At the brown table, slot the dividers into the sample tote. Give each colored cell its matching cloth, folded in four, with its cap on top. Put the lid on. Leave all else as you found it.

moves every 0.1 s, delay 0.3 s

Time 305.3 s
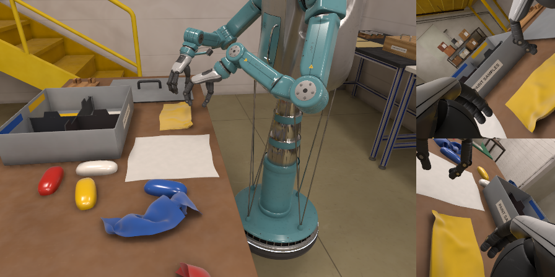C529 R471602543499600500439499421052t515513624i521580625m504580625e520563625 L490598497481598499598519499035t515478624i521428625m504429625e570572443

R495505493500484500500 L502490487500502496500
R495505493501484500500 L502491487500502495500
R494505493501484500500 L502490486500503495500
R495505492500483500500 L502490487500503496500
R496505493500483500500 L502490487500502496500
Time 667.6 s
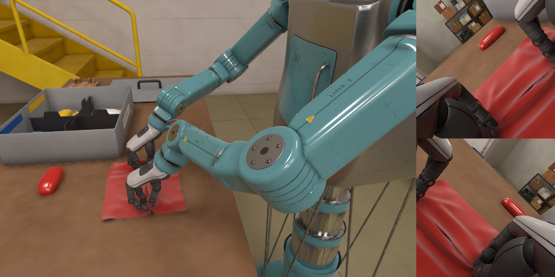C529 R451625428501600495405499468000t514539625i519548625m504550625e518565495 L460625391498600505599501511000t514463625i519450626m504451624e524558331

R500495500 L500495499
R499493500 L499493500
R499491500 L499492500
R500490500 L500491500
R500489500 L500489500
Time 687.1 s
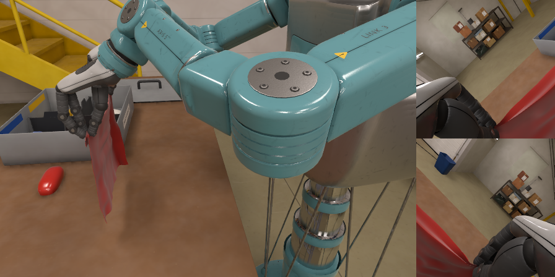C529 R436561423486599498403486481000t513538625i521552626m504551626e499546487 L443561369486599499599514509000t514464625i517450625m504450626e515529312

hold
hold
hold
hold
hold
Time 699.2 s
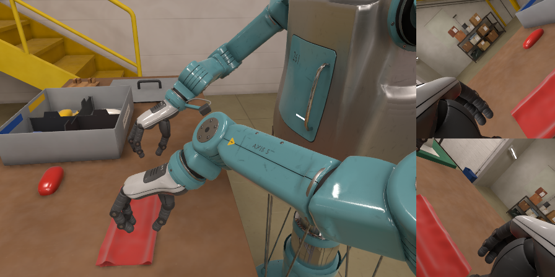C529 R462599412485599494409484463030t515524624i521569625m504569625e513560494 L471597345484599500599516500030t515476624i521431625m504431625e545539287

hold
B500499503
B499495512
B498490524
L500500501 B497485537
B497480549
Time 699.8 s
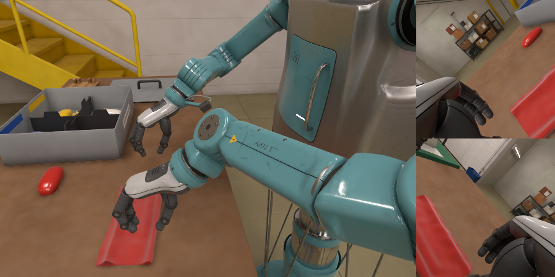C529 R462598412487599494409486461030t515524624i521569625m504569625e512560494 L472596345486599500599514500030t515476624i521431625m504431625e546538286

B497476558
B497473566
B497471571
B496469574
B496469575
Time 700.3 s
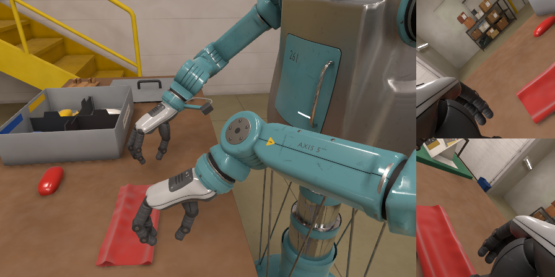C529 R463598402488599492416486448030t515524624i521569625m504569625e500560492 L483596338486599497598514516030t515476624i521431625m504431625e565538291

B497470573
B497472569
B497474563
B497478555
B497482545
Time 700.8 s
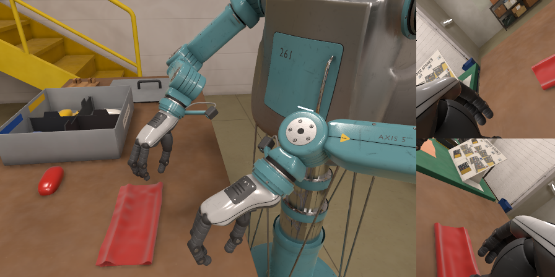C529 R468598387491599489434486426030t515524624i521569625m504569625e478560483 L505596330487599493590515542030t515476624i521431625m504431625e596538308

B498487533
B499492521
hold
hold
hold
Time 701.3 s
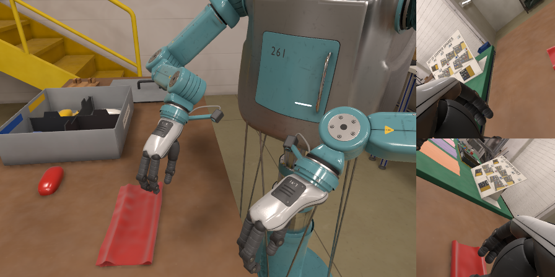C529 R474598376493599488449486415030t515524624i521569625m504569625e465560473 L521596328488599491580515558030t515476624i521431625m504431625e615538324

hold
hold
R499501500500499500500t500494500i500506500m500506500
R498502501500498500500t500489500i500511500m500511500
R496502501501497500500m500510500
R495503501501496500500
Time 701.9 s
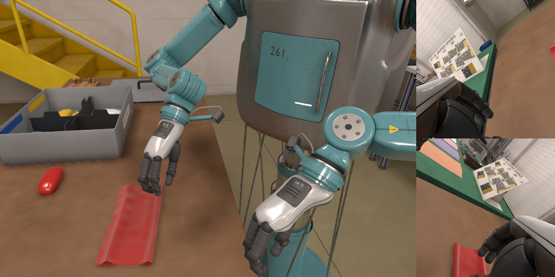C529 R474598375493599488450486414030t515524624i521569625m504569625e465560472 L522596328489599491579514560030t515476624i521431625m504431625e616538325

R494504502501495500500
R493505503502494500500
R491506503502493499500
R490507503502491499500
R489508503502490499500
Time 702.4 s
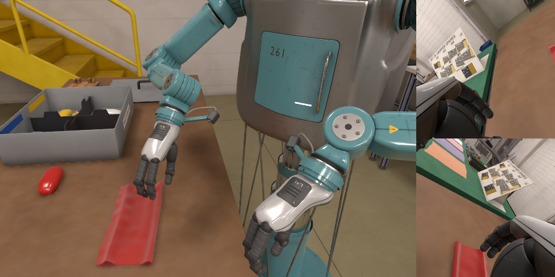C529 R472600376494599489456487411051t515514624i521580625m504580625e463558473 L522596328489599491579514560030t515476624i521431625m504431625e616538325

R488509504502490499500
R487509504502489500500
R488509504503489500500
R487508504503489499500
R488509504503489499500
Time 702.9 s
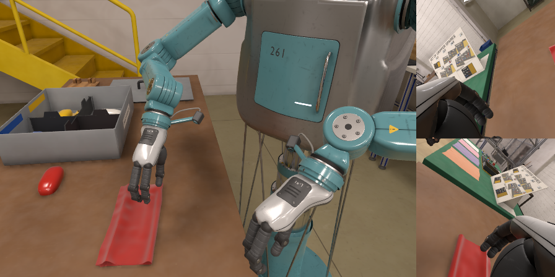C529 R467604378497600492470491405051t515514624i521580625m504580625e460554477 L522596328489599491579514560030t515476624i521431625m504431625e616538325

R487509504502489499500
R488509504502490499500
R487509503502490499500
R489510503503490500500
R491513503502492500500
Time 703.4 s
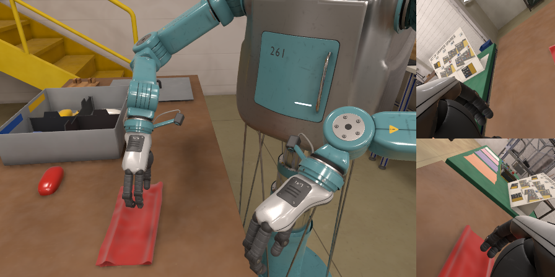C529 R461609380499600496490496401051t515514624i521580625m504580625e456549477 L522596328489599491579514560030t515476624i521431625m504431625e616538325

R495517502501495500500
R498519501
R499519500
R500517500
R500514500
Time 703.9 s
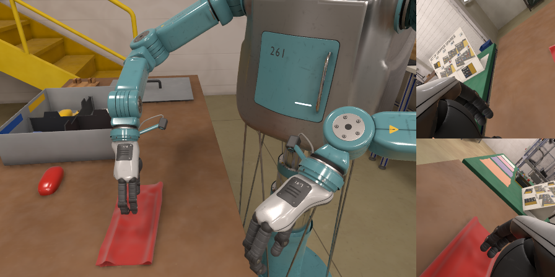C529 R456615382500600499505499400051t515514624i521580625m504580625e455547475 L522596328489599491579514560030t515476624i521431625m504431625e616538325

R500510500500500500500
R500507500
R501504500
hold
hold
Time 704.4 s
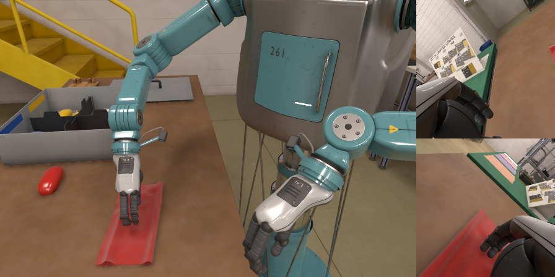C529 R455623382500600500505500400051t515514624i521580625m504580625e458551473 L522596328489599491579514560030t515476624i521431625m504431625e616538325

hold
R499501500
R499502500
R500503500
R501503500
R500503500
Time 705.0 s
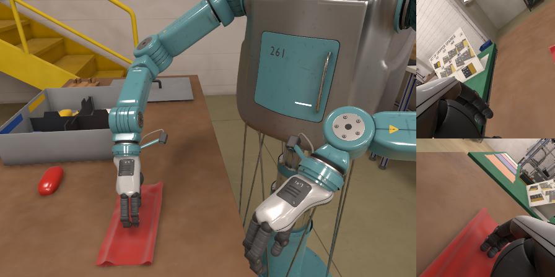C529 R455624382500600500506500400051t515514624i521580625m504580625e458551473 L522596328489599491579514560030t515476624i521431625m504431625e616538325

R500503500
R500503500
hold
R500504501
hold
R500503501
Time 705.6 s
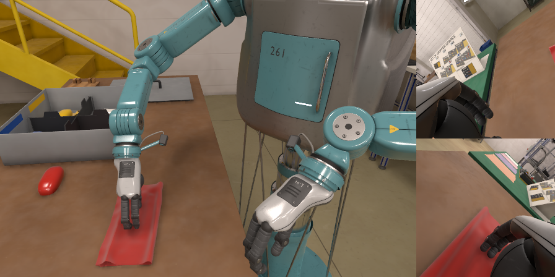C529 R456625382500600499506500400052t515513624i521580625m504580625e458552473 L522596328489599491579514560030t515476624i521431625m504431625e616538325

Ri500501500m500501500
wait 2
Rm500501501
Rt500505500i500495500m500496500
hold
Rt500505500i500495500m500495500
Rt500505500i500495500m500496500
Ri500495500m500496500
Rt500505500i500495500m500496500
Ri500495500m500496500
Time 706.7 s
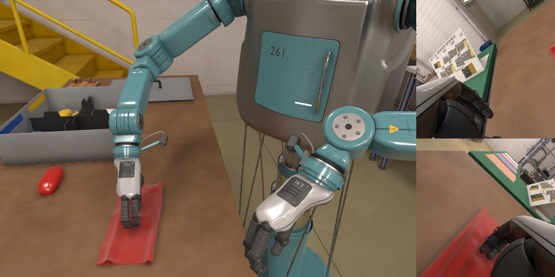C529 R456625382500600500506500400045t515515624i521576625m504576625e458552473 L522596328489599491579514560030t515476624i521431625m504431625e616538325

Rt500505500i500495500m500496500
R500504501t500505500i500495500m500496500
Rt500505500i500495500m500496500
Rt500505500i500495500m500496500
Rt500506500i500494500m500496500
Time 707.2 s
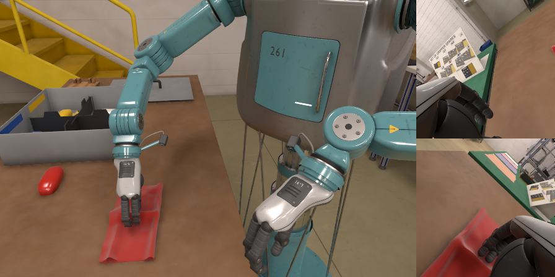C529 R456625382500600500506500400035t515519624i521569625m504569625e458552473 L522596328489599491579514560030t515476624i521431625m504431625e616538325

R500503501t500506500i500494500m500496500
Rt500506500i500494500m500496501
Rt500507500i500494500m500496501
Rt500507500i500494500m500495500
R500504501t500507500i500493500m500494500
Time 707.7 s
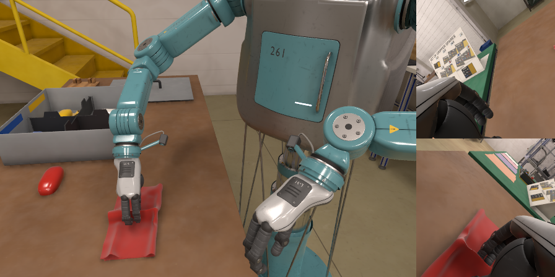C529 R456625382500600500506500400024t515523625i521561626m504563625e458552473 L522596328489599491579514560030t515476624i521431625m504431625e616538325

Rt500507499i500493499m500494499
R500504501t500507499i500492498m500494499
Rt501507499m500494499
Rt501501500m500495500
Rm500496501
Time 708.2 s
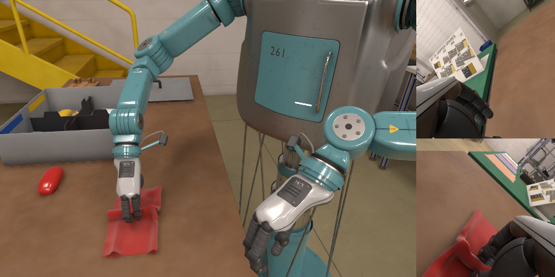C529 R456625382500600499506499400008t515531625i521552626m504555625e458552473 L522596328489599491579514560030t515476624i521431625m504431625e616538325

Rm500495500
Rt501507499m500499499
Rt501515496i499494498m500498498
R500503501t502521494i498490496m500496497
R500502501t502521493i498488495m500494497
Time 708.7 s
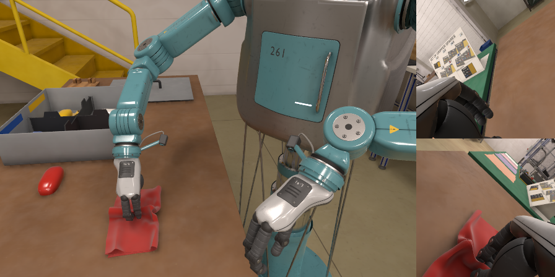C529 R455625382500600499506499400002t515531625i522548625m504549626e458552473 L522596328489599491579514560030t515476624i521431625m504431625e616538325

R500501501m501493497
R499500501t503521493
R500499501t503522493i498488495
R500496500
R500494500m500492496
R499492500
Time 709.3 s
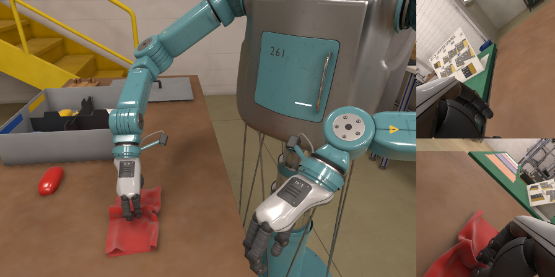C529 R455625382500600500506500400000t515534625i522547625m504550626e458551473 L522596328489599491579514560030t515476624i521431625m504431625e616538325

R500491500t502523492
R500490499i498487494
R500489500
R500488500
R500488500
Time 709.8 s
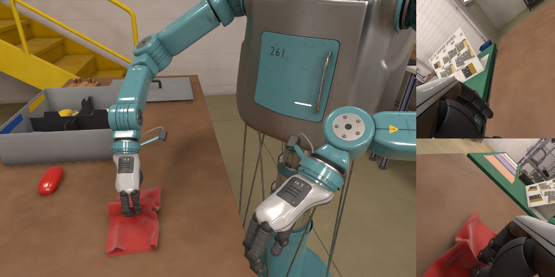C529 R455622382500600500506500400000t515534625i522548625m504550626e457550474 L522596328489599491579514560030t515476624i521431625m504431625e616538325

R500489500
R500490500
R500492500
R500495500
R500498500
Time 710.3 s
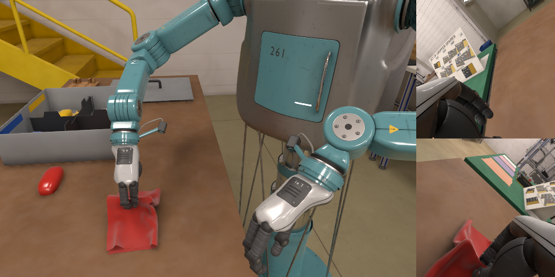C529 R455616382500600500506500400000t513534625i517548625m504550626e456548475 L522596328489599491579514560030t515476624i521431625m504431625e616538325

hold
hold
R500495500
R500490500
R499485501500501500500
R500480501
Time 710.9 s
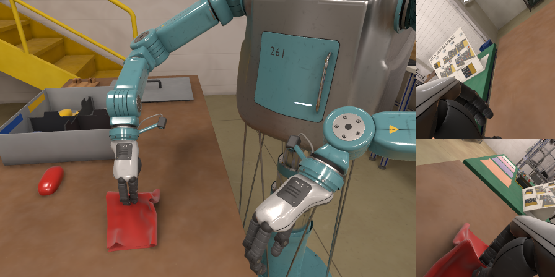C529 R455613382500600500505500400000t513534625i517548625m504550626e455547476 L522596328489599491579514560030t515476624i521431625m504431625e616538325

R500474501500501500500
R500470501500502500500
R499469502500502500500
R498469504500503500500
R496470507500504500500
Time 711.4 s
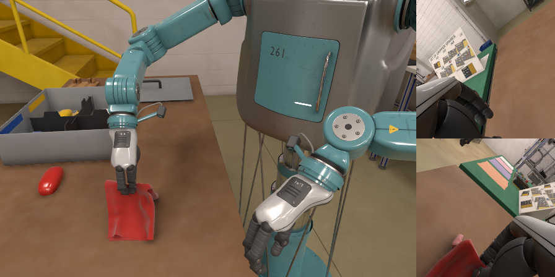C529 R455605382500600499504499400000t513534625i517548625m504550626e454544477 L522596328489599491579514560030t515476624i521431625m504431625e616538325

R494472510500506500500
R492473513499508500500e495485516
R490474515498510500500
R490475517498510500500
R489476517497510500500
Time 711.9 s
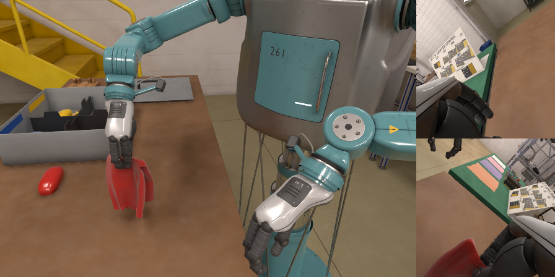C529 R454589385499600499497499400000t513534625i517548625m504550626e451538482 L522596328489599491579514560030t515476624i521431625m504431625e616538325

R489477517497510500500
R489479518498511500500
R489482519499511500500
R489487519499511500500
R489491519500511500500
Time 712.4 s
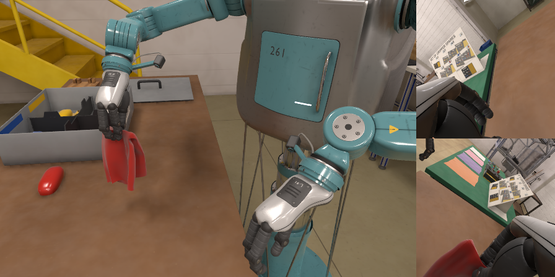C529 R448576394499600495479494402000t513534625i517548625m504550626e450531493 L522596328489599491579514560030t515476624i521431625m504431625e616538325

R490493520500511500500
R489494520500511500500
R489494520500511500500
R490495520500511500500
R490495520500511501500
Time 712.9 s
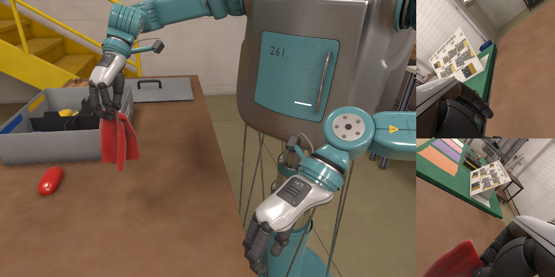C529 R443569404497600493460493409000t513534625i517548625m504550626e451527502 L522596328489599491579514560030t515476624i521431625m504431625e616538325

R489495520500511501500
R489495520500511500500
R490495520500511500500
R489495520500511500500
R489494520500511500500
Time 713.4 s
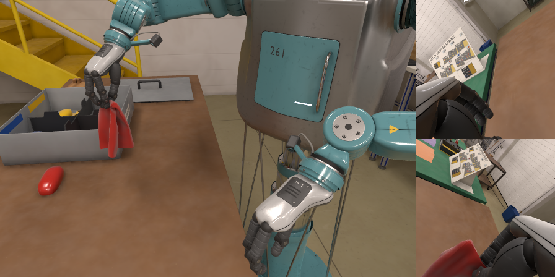C529 R437566414495600493443492419000t513534625i517548625m504550626e453522511 L522596328489599491579514560030t515476624i521431625m504431625e616538325

R489495520500511500500
R488496521500511500500
R488496522500511500500
R487497523500511500500
R485498524500511500500
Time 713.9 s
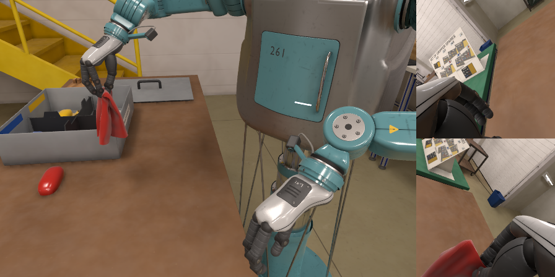C529 R432563425494600494428492432000t513534625i517548625m504549626e457518518 L522596328489599491579514560030t515476624i521431625m504431625e616538325

R484499525500511500500
R484500525501511500500
R483500526501512501500
R483500526500512501500
R483500527500511500500
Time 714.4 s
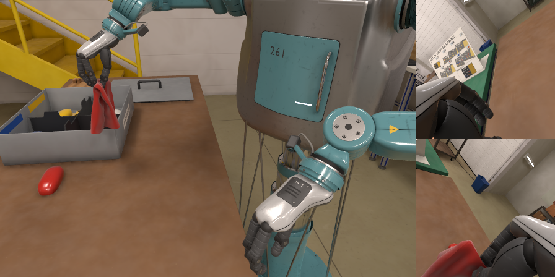C529 R424562437493600495415492447000t513534625i517548625m504549626e461512525 L522596328489599491579514560030t515476624i521431625m504431625e616538325

R483500527500511500500
R484500526500511500500
R484500525500511500500
R484500526500511500500
R483500526501511500500e506498507
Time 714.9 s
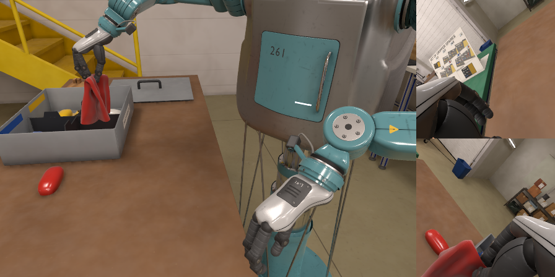C529 R416562451492600497406491466000t513534625i517548625m504549626e466507531 L522596328489599491579514560030t515476624i521431625m504431625e616538325

R485500523501510500500
R488500518500508500500
R491500514500506500500
R494500510500504500500
R497500505
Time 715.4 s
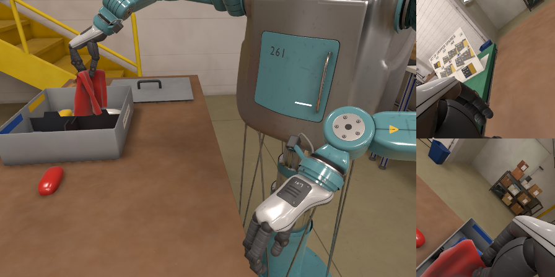C529 R407562465492600499402492485000t513534625i517548625m504549626e469505534 L522596328489599491579514560030t515476624i521431625m504431625e616538325

R499500502500501500500
hold
hold
hold
hold
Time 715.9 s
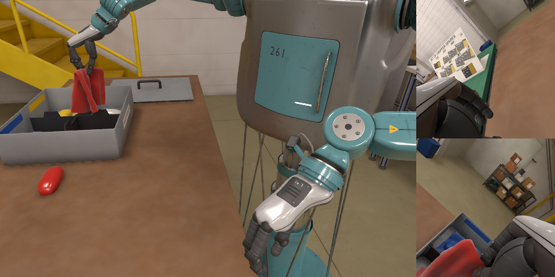C529 R405562469492600499401492491000t513534625i517548625m504549626e470504535 L522596328489599491579514560030t515476624i521431625m504431625e616538325

hold
hold
hold
hold
hold
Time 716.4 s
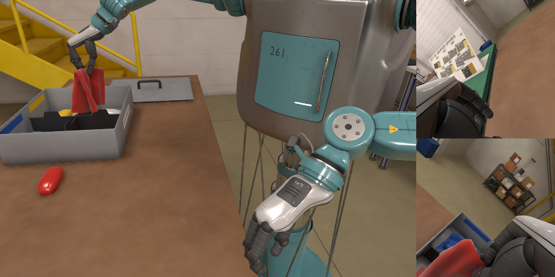C529 R405562469492600499401492491000t513534625i517548625m504549626e470504535 L522596328489599491579514560030t515476624i521431625m504431625e616538325

R500502500500499500500
R499504501500498500500
R498507503500497500500
R498509503500496500500
R498511504500495500500
R498513505500494500500
R497514505500493499500
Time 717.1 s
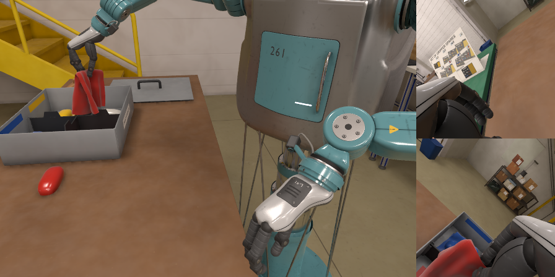C529 R404564470492600499401492488000t513534625i517548625m504549626e470503535 L522596328489599491579514560030t515476624i521431625m504431625e616538325

R497514505500493499500
R497515504500493500500
R498515503500494500500
R499517502500495499500
R499519501500495499500
